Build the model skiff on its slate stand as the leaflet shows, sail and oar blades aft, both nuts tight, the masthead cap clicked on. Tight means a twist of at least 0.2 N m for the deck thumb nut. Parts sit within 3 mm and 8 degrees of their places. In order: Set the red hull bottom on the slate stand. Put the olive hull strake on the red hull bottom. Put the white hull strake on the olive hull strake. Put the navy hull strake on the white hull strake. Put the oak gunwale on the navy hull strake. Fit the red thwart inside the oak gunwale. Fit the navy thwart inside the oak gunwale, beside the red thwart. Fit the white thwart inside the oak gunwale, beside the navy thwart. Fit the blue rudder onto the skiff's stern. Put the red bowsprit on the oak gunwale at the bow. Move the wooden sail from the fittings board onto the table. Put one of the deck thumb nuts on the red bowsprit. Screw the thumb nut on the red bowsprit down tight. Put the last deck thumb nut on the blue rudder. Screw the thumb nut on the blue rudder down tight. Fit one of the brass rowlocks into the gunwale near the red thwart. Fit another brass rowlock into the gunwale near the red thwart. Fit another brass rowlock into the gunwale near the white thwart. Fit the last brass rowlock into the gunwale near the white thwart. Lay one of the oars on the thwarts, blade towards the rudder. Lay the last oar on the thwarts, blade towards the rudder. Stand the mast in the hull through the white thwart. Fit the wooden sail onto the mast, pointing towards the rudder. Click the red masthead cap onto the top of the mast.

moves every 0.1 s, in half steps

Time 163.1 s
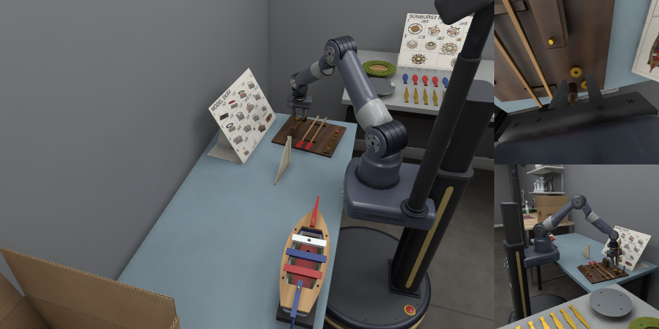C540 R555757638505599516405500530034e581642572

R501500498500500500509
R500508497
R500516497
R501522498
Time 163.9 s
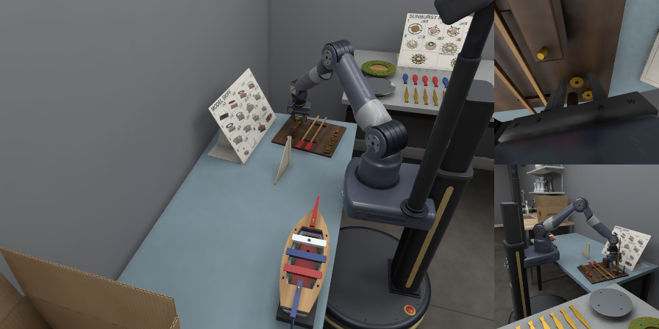C540 R555765638505599516405500530043e579647575

hold
hold
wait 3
R500498497
hold
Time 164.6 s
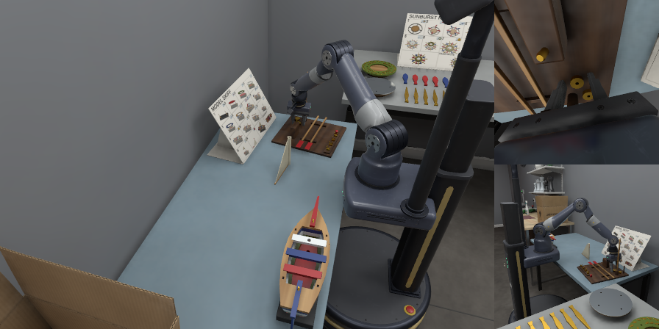C540 R555765638505599516405500530043e579647575

hold
hold
R501498498500500500460
R501498498500500500460
R501498498500500500461
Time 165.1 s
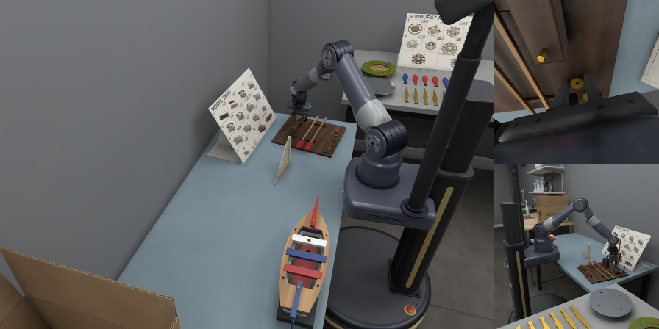C540 R555765638505599516405500530026e579647575

hold
hold
hold
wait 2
R501478498
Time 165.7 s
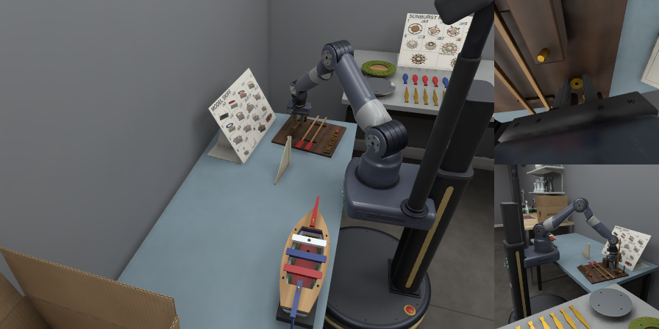C540 R555765637505599516405500530024e579647575

R501454496500498500500
R499426486500490497500
R498408472498480496500
R498404451497462492500
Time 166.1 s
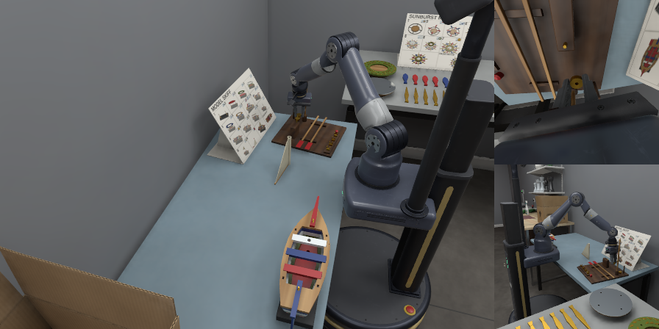C540 R555748633505599516402502519024e582637568

R498410432495446490500
R496428412495434488500
R497448402493426486500
R495466398492422485500
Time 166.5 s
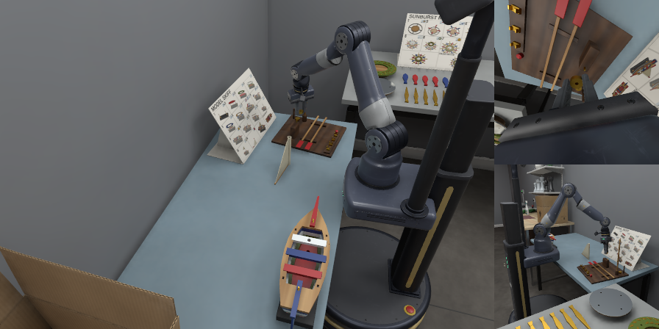C540 R554734615506599515406511468024e585623553

R495478395490420484500
R495486395490420487500
R495492395490420487500
R495494398490420487500
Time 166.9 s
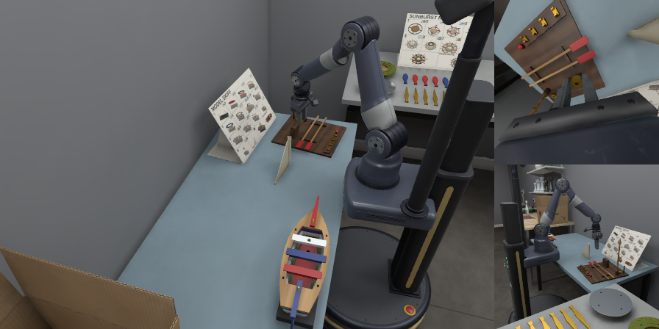C540 R553732592508599514443516420024e587615540

R495494395490420487500
R497494397489422488500
R495494398489420488500
R495494398489420488500
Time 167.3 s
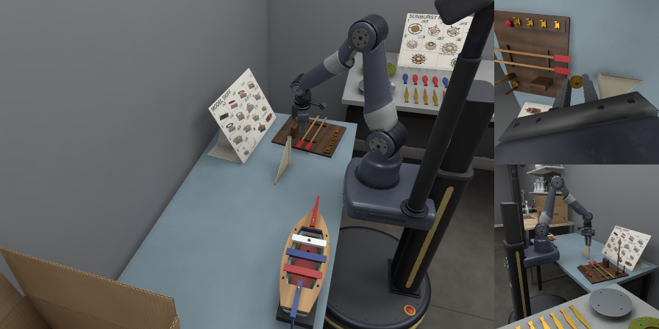C540 R552730570510599512501512401024e590610528

R495494395489420488500
R495494398488422490500
R494494397488422490500
R495494398488422490500
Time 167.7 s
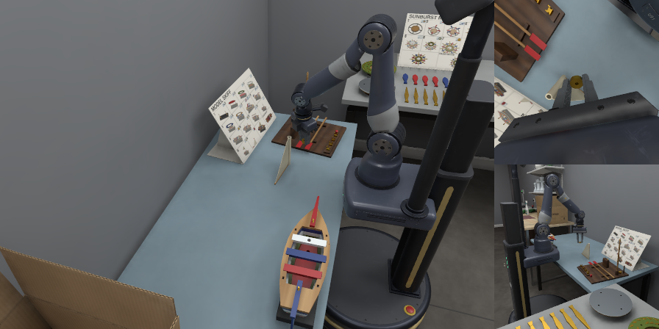C540 R551729548512599511557503418024e593607517

R495494398488420490500
R494494397487420491500
R494496397487422491500
R495496398487422491500
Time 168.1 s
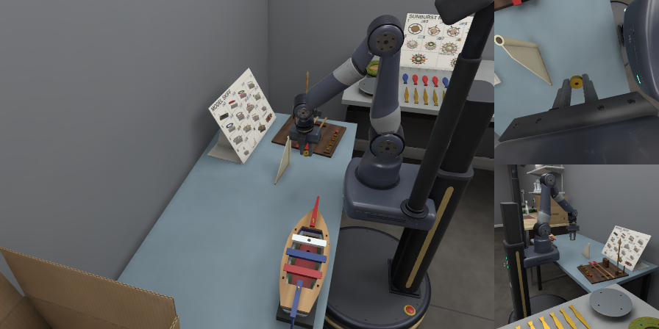C540 R550728525513599510593491465024e597606510

R495494398487422491500
R494492397487420491500
R494494397485422493500
R494494397485422493500
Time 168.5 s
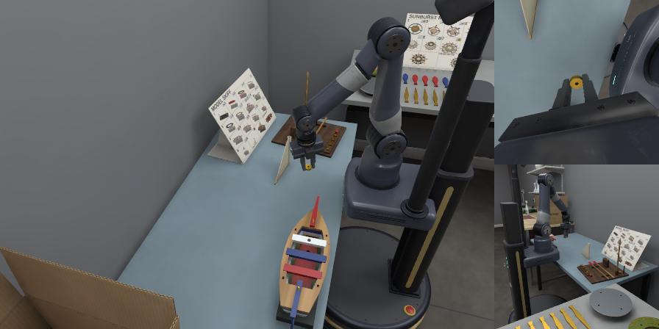C540 R549726503514599509596485525024e598606505

R495494398484422491500
R494494397484420491500
R492494396485420493500
R494494397485422493500
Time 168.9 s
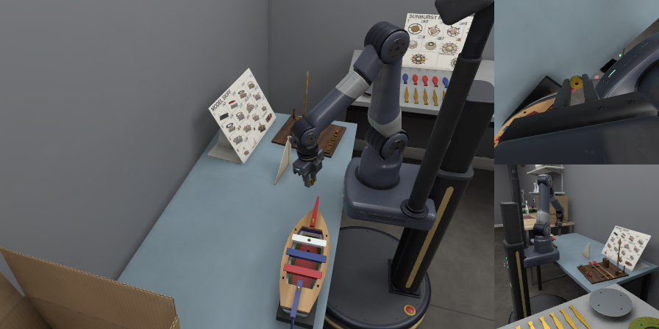C540 R548725481515599508563484576024e595607499

R494494397482422493500
R494494397482420493500
R494494400484424494500
R496500407485430495500
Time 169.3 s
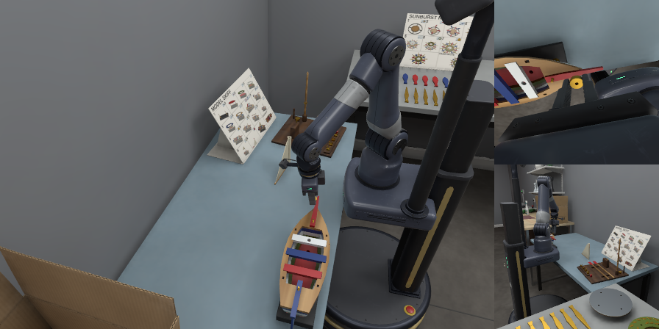C540 R547724459516598506509493599024e590609491

R494506418485438495500
R495512438490454497500
R497518461493470499500
R499516483496486499500
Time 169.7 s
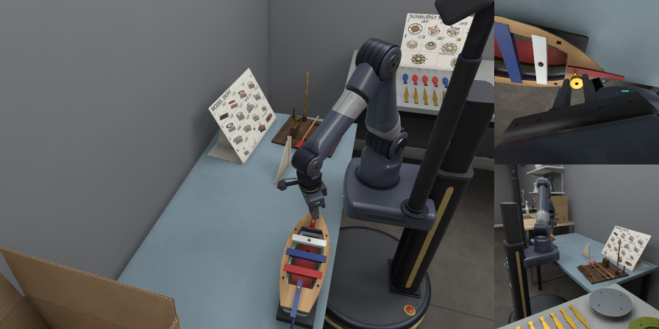C540 R546727447517598505478499598024e586612484

R500510494
R500504500
R500500500499500502500
hold
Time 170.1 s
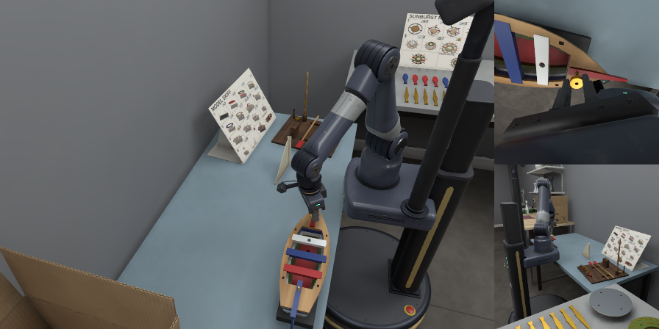C540 R546728447517598504478500597024e585612483

hold
R500500503
hold
R502500504
R500500506
R500500506
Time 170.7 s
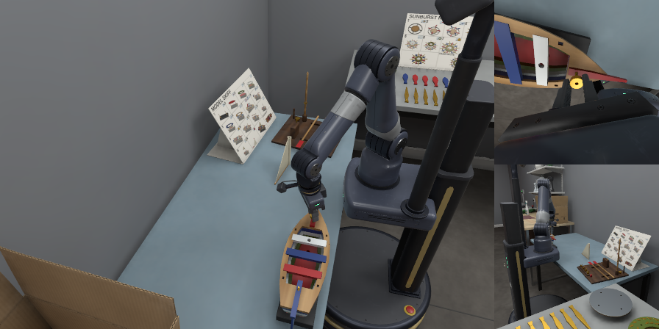C540 R546729447517598504478500597024e584612483

hold
hold
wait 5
R502504501
R502508501500498500500
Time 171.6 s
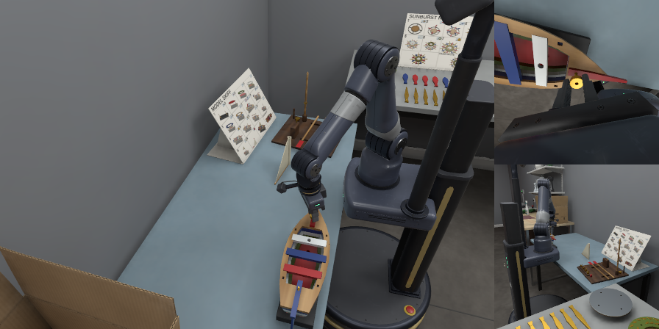C540 R546730447517598504478500597024e584612483

R502510501
R500510503
R500510503
R502512501
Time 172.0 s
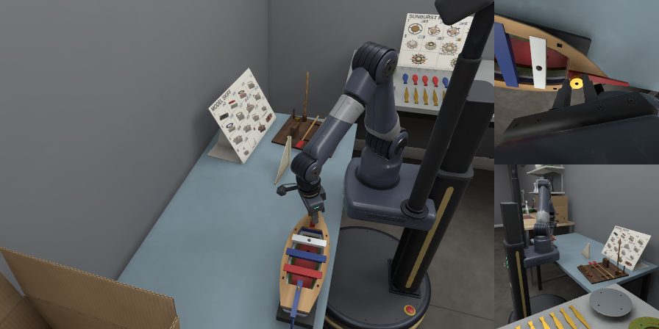C540 R546732447517598504477500597024e583613482

R502508501
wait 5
R502498501
hold
hold
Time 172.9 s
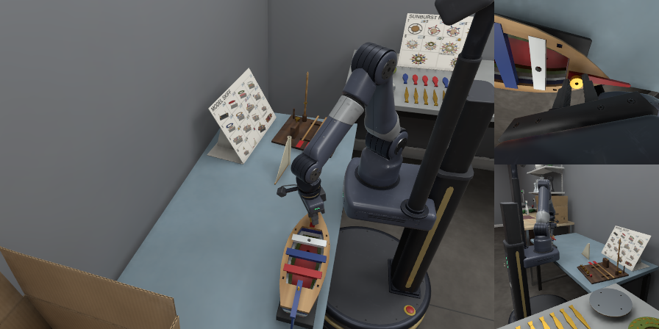C540 R546733447517598504477500597024e582614481

R502502501
R502504501500508500500
R502504501500542500500
R500502500500578500500
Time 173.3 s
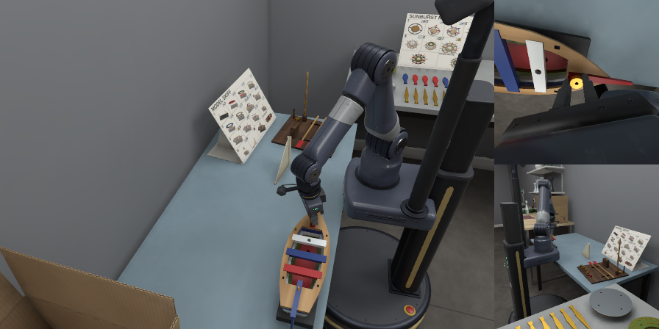C540 R546733447517598502490499600024e582614481

R500502500500594500500
R500502500500598500500
R500502500500598500500
R500502500500598500500
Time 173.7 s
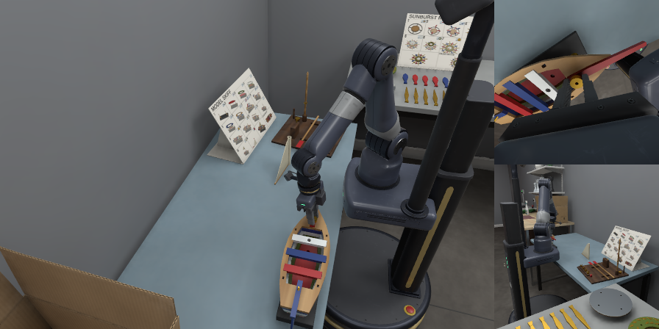C540 R546733447515598491557499582024e584612485

R500502500500598500500
R500502500500600500500
R500502500500598500500
R500502500500598500500
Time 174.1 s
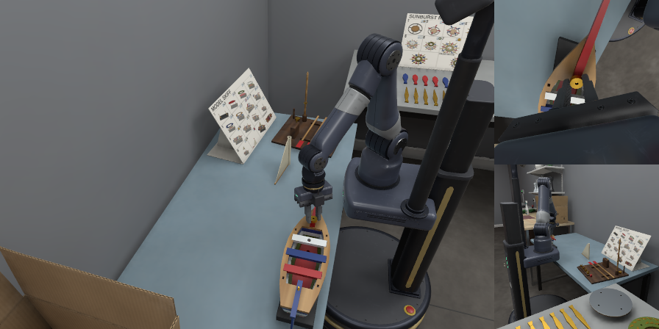C540 R546733447504599484597499522024e588610488

R500502500500598500500
R500502500500598500500
R499502502500598500500
R499502502500596500500
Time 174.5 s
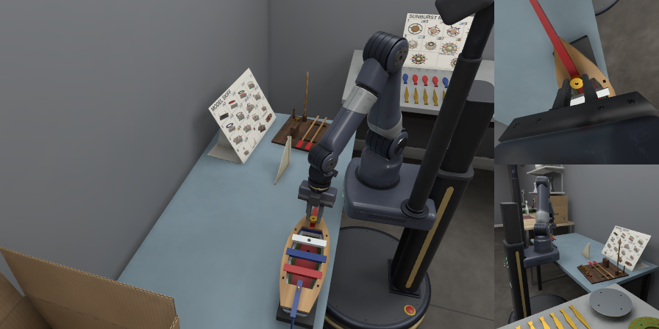C540 R546733447492599486587500451024e591609488

R500502500500598500500
R502502501500598500500
R502502501498598499500
R502502501498596499500
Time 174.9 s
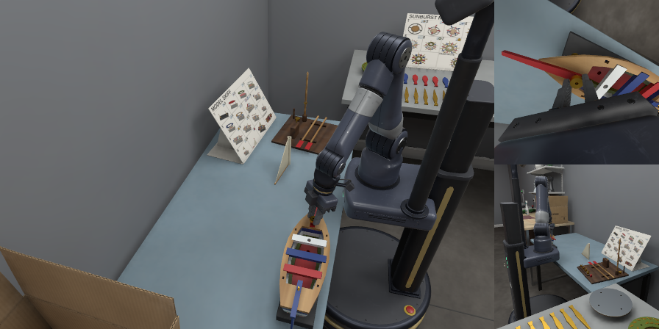C540 R546734447485599495532500405024e593609486

R502502501500598500500
R502502501500598500500
R502502501500598500500
R502502501500596500500
